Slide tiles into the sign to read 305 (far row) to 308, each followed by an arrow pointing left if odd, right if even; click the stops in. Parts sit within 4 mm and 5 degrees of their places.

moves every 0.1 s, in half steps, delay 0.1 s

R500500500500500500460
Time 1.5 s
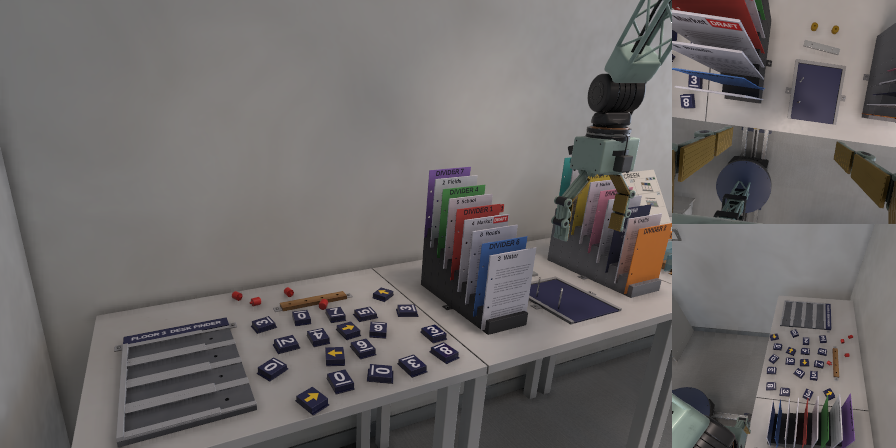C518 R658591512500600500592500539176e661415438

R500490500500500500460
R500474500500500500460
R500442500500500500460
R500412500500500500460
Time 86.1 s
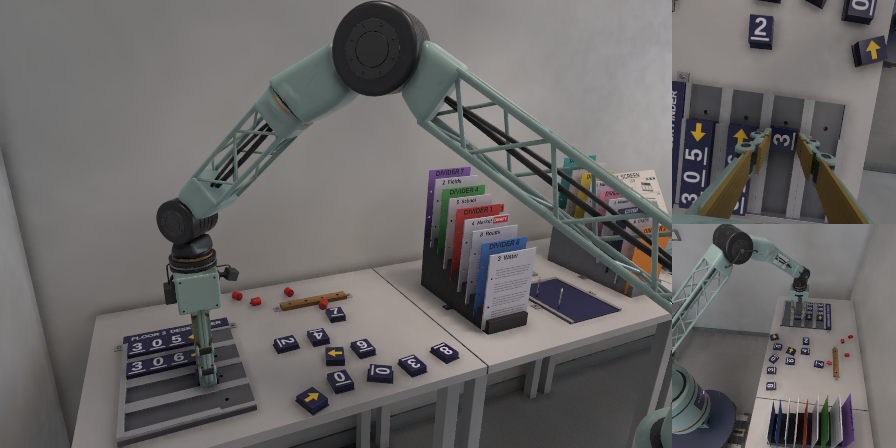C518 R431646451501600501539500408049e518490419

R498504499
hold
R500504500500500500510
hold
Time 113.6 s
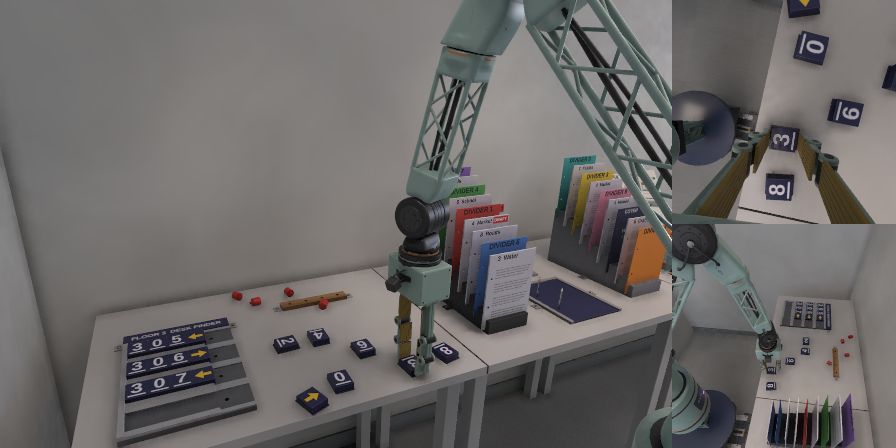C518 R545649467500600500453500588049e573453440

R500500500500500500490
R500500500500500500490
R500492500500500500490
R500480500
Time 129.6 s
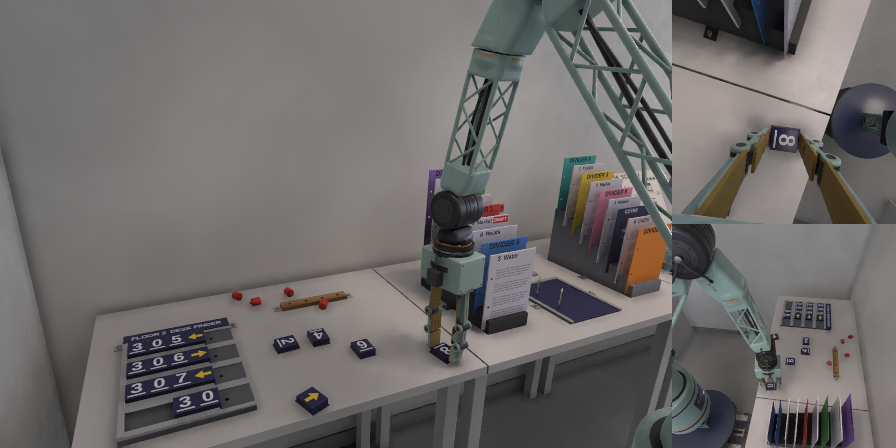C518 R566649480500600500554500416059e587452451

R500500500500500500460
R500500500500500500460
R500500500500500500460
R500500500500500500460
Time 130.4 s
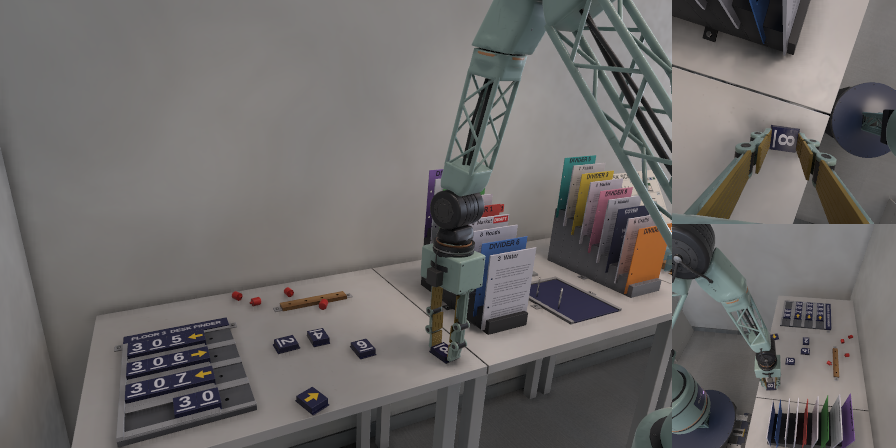C518 R566649480500600500553500415049e587452451

R498472499
R493456496500494500500
R479452492500484500500
R448462482498462499500
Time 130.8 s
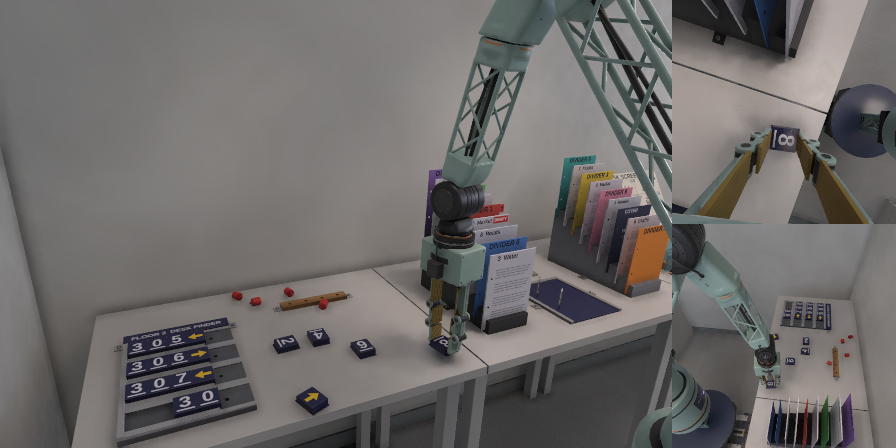C518 R566643480500600500556500417049e590449447

R416484470498440499500
R390498462500422500500
R379500458499412502500
R376500456498410503500
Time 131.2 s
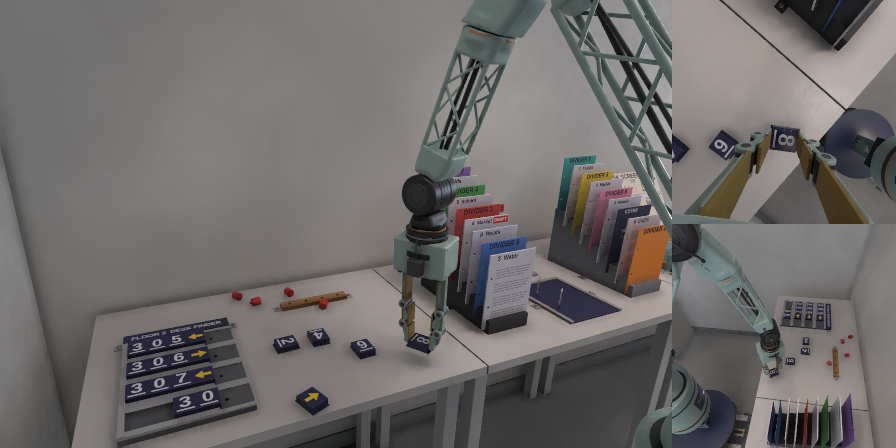C518 R545639472502600501590499457049e579448436

R374502455497410505500
R375502453497410505500
R376502456497410505500
R376502456496410502500
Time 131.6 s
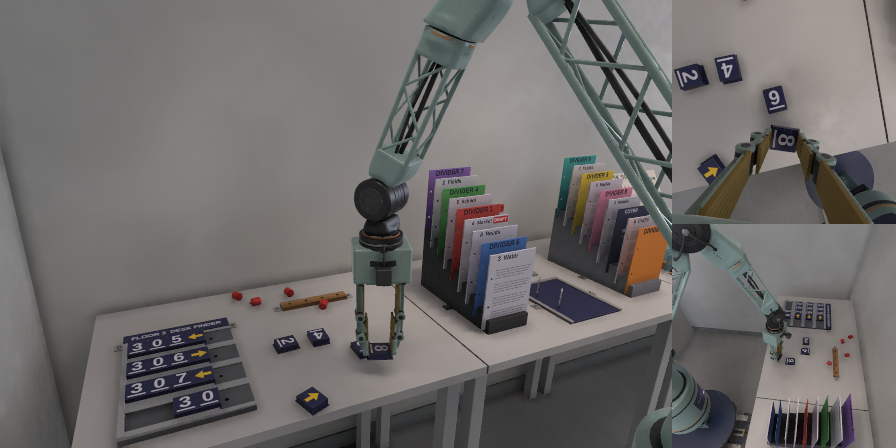C518 R523639464502600501599498512049e569451430

R376502456496410502500
R374502455497410505500
R376502456497410505500
R376502456497410505500
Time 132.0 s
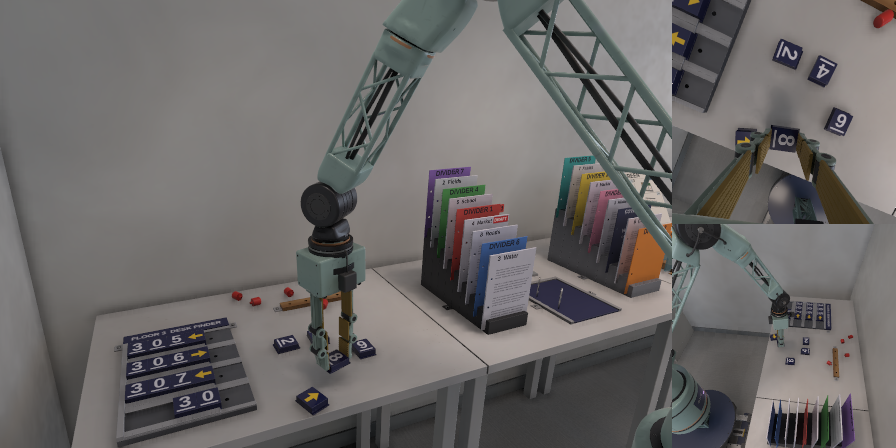C518 R494639454502600501567498575049e552458421

R376502456497410505500
R374502455497410505500
R374504455498410503500
R377506457498412503500
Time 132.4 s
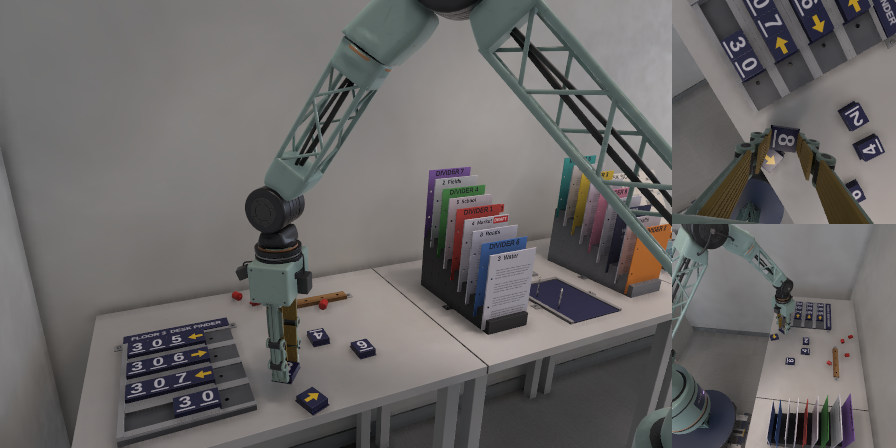C518 R469639445502600500509499600049e539466415

R384512461498418503500
R413520470497438505500
R444528481499460506500
R475528492499480506500
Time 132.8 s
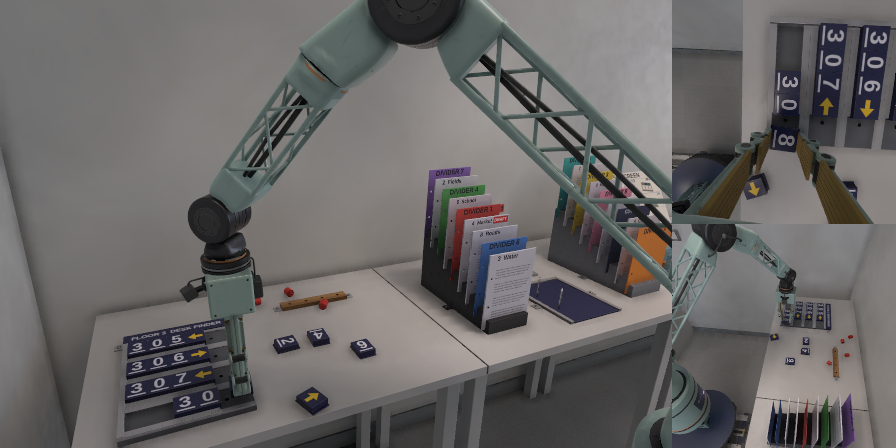C518 R451643438503600501464500593049e528475411

R492524498
R500520500
R500514500
hold
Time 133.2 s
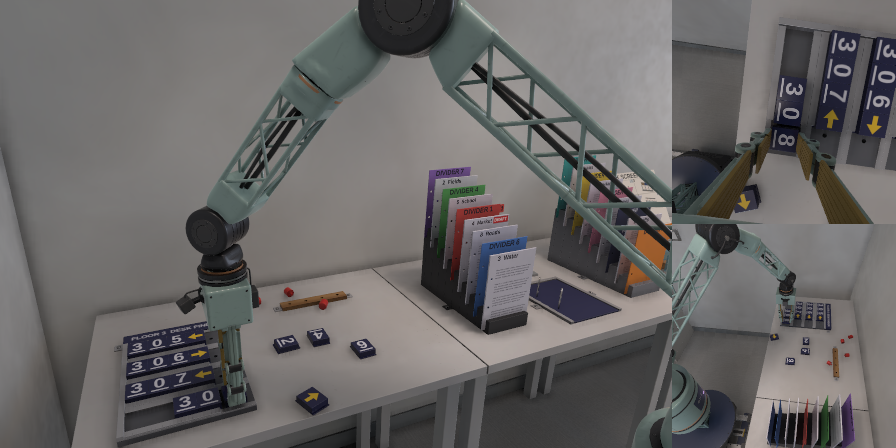C518 R450646438500600500461500592049e527477412

hold
R490506497
R477504491500500500500
R459504483
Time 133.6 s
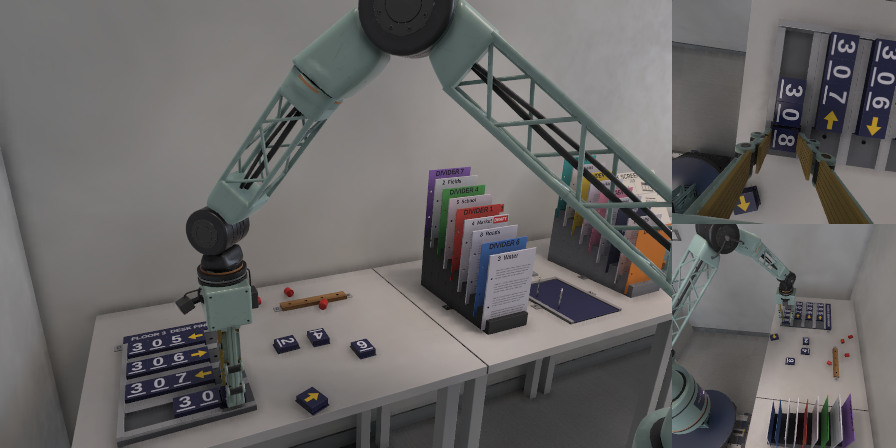C518 R449646437500600500461500592049e527477412

R446504478
R450504478
R465506484
R483506493
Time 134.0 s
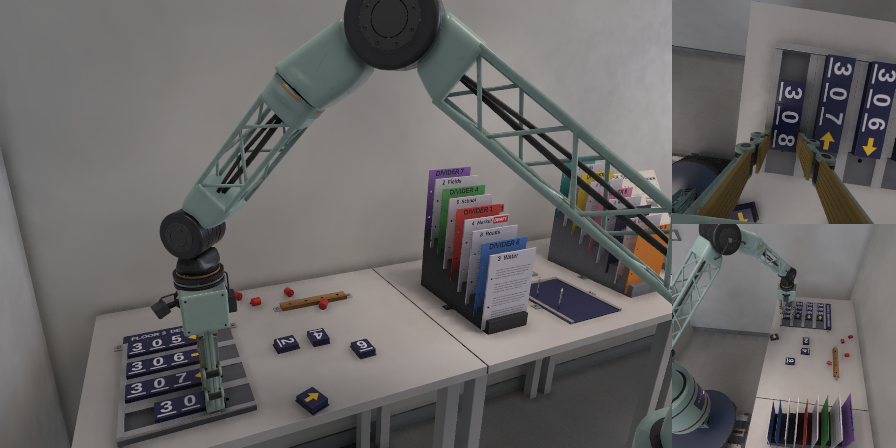C518 R439646433501600500461500592049e521482408

hold
hold
R498506499500500500510
hold
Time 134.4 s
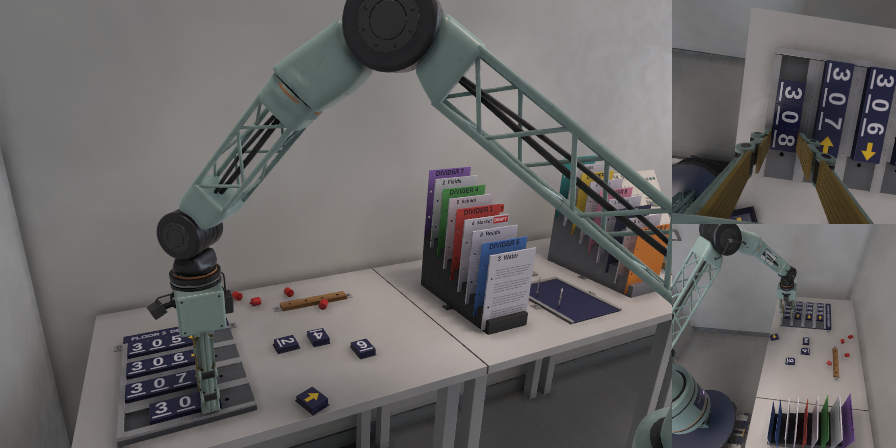C518 R438647433500600500461500592051e521482408

R500504500
hold
R500502500
R502490501
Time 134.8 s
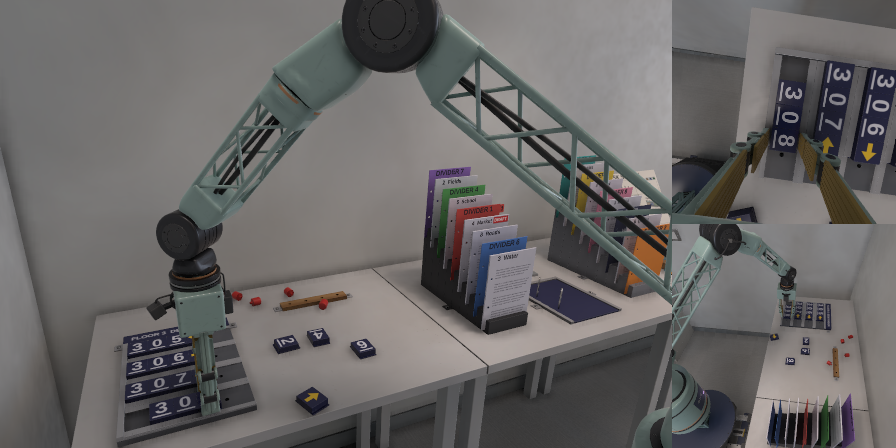C518 R438647433500600500460500592059e521482408

R509476501
R537470503500494500500
R569476505500486500500
R603488509500480500500
